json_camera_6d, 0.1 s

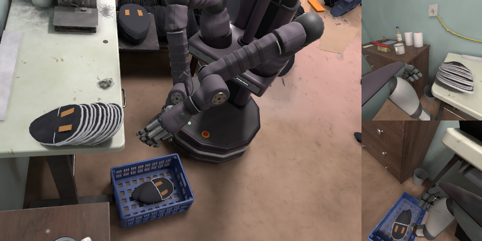R -75 92 1346, 11 64 76, -92 36 -17, 43, tips 15 13 140, 21 71 140, 4 70 140, -13 71 136, -28 74 121. L -97 7 1059, -61 21 76, 54 -59 60, 114, tips 15 24 137, 21 -109 141, 4 -109 140, -13 -110 136, -28 -111 118. Camera 1739, 17 -58 -80
{"right": {"position": [-0.075, 0.092, 1.346], "rotation": [0.383, 0.678, -0.627, -0.916, 0.364, -0.167], "gripper": 0.043, "thumb": [0.015, 0.013, 0.140], "index": [0.021, 0.071, 0.140], "middle": [0.004, 0.070, 0.140], "ring": [-0.013, 0.071, 0.136], "little": [-0.028, 0.074, 0.121]}, "left": {"position": [-0.097, 0.007, 1.059], "rotation": [-0.577, -0.777, -0.250, 0.540, -0.593, 0.597], "gripper": 0.114, "thumb": [0.015, 0.024, 0.137], "index": [0.021, -0.109, 0.141], "middle": [0.004, -0.109, 0.140], "ring": [-0.013, -0.110, 0.136], "little": [-0.028, -0.111, 0.118]}}

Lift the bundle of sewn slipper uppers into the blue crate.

{"right": {"position": [-0.071, 0.038, 1.294], "rotation": [0.217, 0.660, -0.719, -0.949, 0.315, 0.003], "gripper": 0.042, "thumb": [0.015, 0.013, 0.140], "index": [0.021, 0.071, 0.140], "middle": [0.004, 0.070, 0.140], "ring": [-0.012, 0.072, 0.136], "little": [-0.028, 0.074, 0.120]}, "left": {"position": [-0.112, 0.009, 1.055], "rotation": [-0.515, -0.789, -0.335, 0.549, -0.604, 0.577], "gripper": 0.114, "thumb": [0.015, 0.024, 0.137], "index": [0.021, -0.109, 0.141], "middle": [0.004, -0.109, 0.141], "ring": [-0.013, -0.110, 0.136], "little": [-0.028, -0.111, 0.118]}}
